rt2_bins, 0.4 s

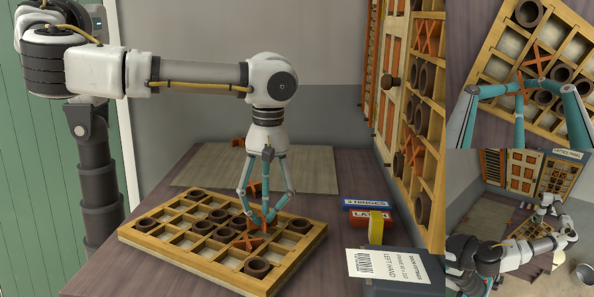R 565 -403 63, -3 2 -100, -89 45 4, 8, tips 0 -5 198, 12 7 200, -11 5 200. Base. Camera 599 -1120 458, -15 93 -32, 99 14 -4

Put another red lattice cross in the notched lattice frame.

0 129 128 121 128 128 128 255 128 128 128 128 128 128 128 128 128 128 128 128
